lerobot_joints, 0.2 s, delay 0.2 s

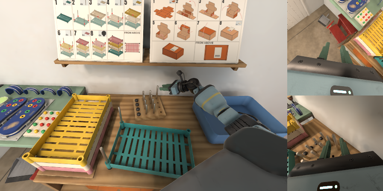R joints 55 43 -19 61 -85 43 -56, 681 -448 155, 80 42 -43, 46 -89 0, 28. L joints 58 126 -46 134 -91 36 33, 368 494 334, 61 5 -79, 8 -100 0, 35. Torso joints 456. Base. Head -27 40. Camera 159 -39 631, 68 -35 -64, -45 -89 0
{"right_j1.pos": 55.4, "right_j2.pos": 43.5, "right_j3.pos": -18.6, "right_j4.pos": 61.1, "right_j5.pos": -85.2, "right_j6.pos": 43.3, "right_j7.pos": -56.3, "right_grip.pos": 26, "left_j1.pos": 58.4, "left_j2.pos": 126.1, "left_j3.pos": -46.5, "left_j4.pos": 133.5, "left_j5.pos": -91.1, "left_j6.pos": 35.6, "left_j7.pos": 32.8, "left_grip.pos": 32, "t1.pos": 455.9, "forward.pos": 0.0, "left.pos": 0.0, "turn_left.pos": 0.0, "pan.pos": -27.0, "tilt.pos": 40.1}

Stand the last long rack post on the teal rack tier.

{"right_j1.pos": 59.7, "right_j2.pos": 38.7, "right_j3.pos": -20.1, "right_j4.pos": 53.8, "right_j5.pos": -85.8, "right_j6.pos": 42.7, "right_j7.pos": -60.4, "right_grip.pos": 26, "left_j1.pos": 58.5, "left_j2.pos": 126.1, "left_j3.pos": -46.5, "left_j4.pos": 133.6, "left_j5.pos": -91.1, "left_j6.pos": 35.6, "left_j7.pos": 32.8, "left_grip.pos": 32, "t1.pos": 455.9, "forward.pos": 0.0, "left.pos": 0.1, "turn_left.pos": 0.0, "pan.pos": -26.9, "tilt.pos": 40.2}
